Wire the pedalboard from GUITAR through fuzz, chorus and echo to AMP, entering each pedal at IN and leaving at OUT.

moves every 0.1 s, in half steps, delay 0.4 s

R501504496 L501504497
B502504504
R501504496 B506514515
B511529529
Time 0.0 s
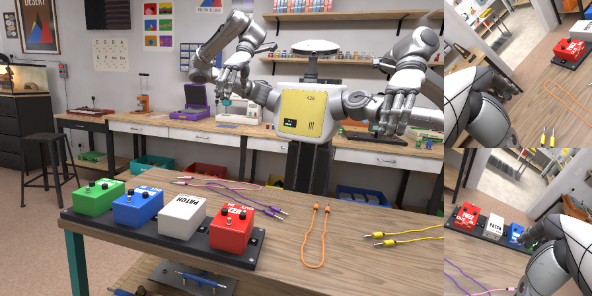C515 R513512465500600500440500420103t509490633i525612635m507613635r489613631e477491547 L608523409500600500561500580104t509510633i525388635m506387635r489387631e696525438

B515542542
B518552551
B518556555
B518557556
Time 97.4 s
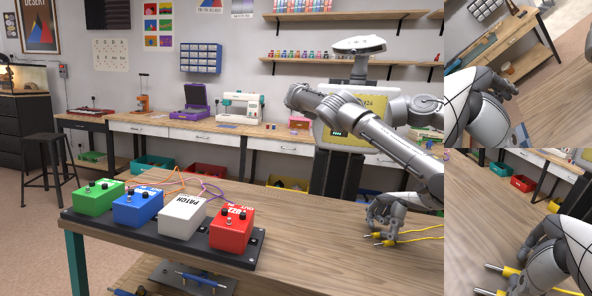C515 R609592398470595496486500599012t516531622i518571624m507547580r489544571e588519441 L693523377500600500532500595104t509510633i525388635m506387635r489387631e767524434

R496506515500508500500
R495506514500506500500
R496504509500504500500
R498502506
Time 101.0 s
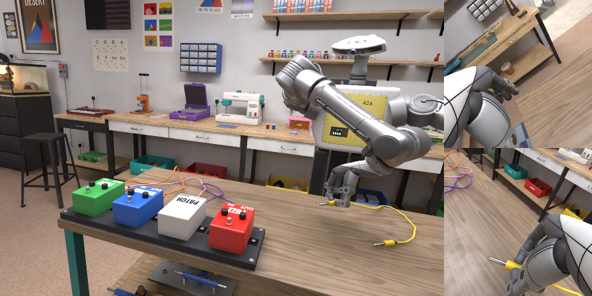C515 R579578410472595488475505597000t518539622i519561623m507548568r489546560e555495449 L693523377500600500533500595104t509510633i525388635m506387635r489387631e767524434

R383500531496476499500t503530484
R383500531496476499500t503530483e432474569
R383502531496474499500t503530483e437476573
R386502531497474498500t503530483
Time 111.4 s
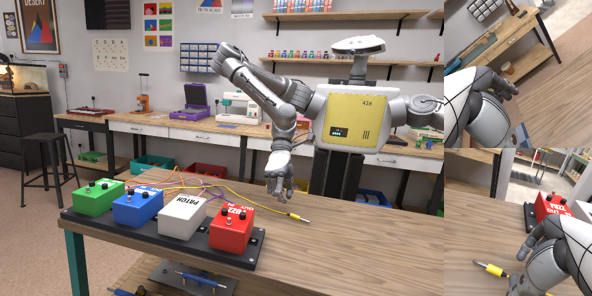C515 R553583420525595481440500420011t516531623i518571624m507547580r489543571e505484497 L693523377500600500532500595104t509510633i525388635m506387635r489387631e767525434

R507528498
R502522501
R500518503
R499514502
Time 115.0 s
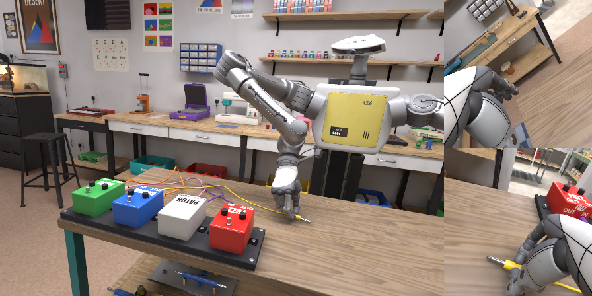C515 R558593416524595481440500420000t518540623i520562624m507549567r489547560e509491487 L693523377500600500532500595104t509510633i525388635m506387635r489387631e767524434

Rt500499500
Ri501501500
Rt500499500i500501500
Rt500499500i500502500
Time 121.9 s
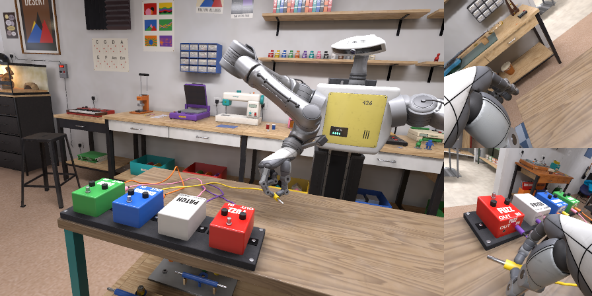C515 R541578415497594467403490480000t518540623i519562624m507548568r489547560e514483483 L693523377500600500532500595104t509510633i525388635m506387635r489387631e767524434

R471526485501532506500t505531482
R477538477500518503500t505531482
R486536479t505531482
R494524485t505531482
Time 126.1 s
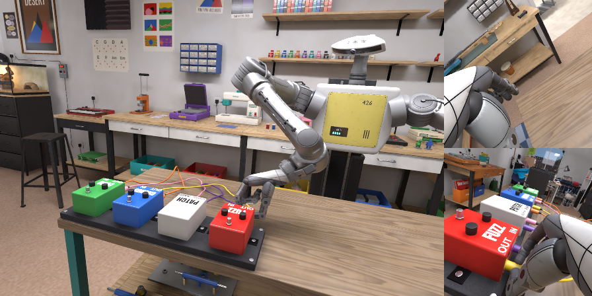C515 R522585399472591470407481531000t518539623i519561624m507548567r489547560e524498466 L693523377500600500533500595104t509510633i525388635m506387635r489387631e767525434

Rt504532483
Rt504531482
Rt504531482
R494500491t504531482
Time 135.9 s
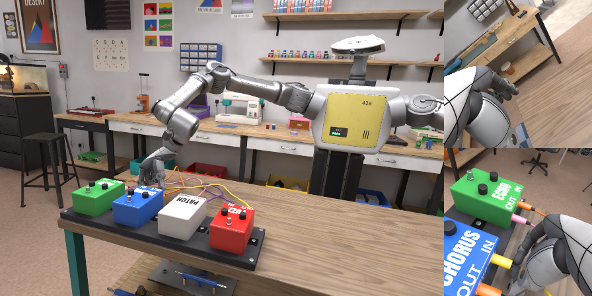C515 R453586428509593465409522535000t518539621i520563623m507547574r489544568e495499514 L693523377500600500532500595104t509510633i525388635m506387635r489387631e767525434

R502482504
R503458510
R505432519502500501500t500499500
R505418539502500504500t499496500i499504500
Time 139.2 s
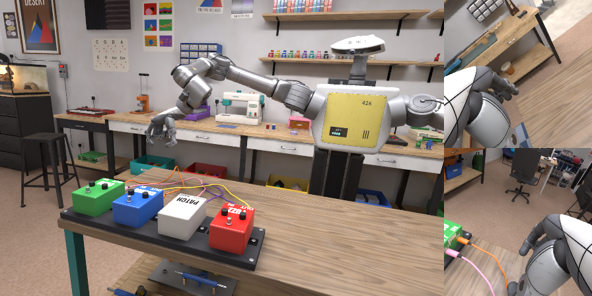C515 R450557461490596473407501536027t515520622i517581624m507547580r489544571e496487549 L692523377500600500532500595104t509510633i525388635m506387635r489387631e767525434

hold
hold
hold
hold
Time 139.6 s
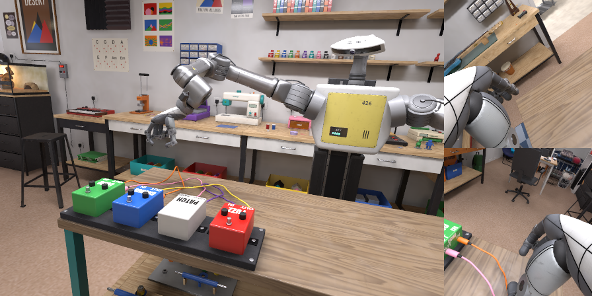C515 R450557461490596473407501536027t515520622i517581624m507547580r489544571e496487549 L692523377500600500532500595104t509510633i525388635m506387635r489387631e767525434

done
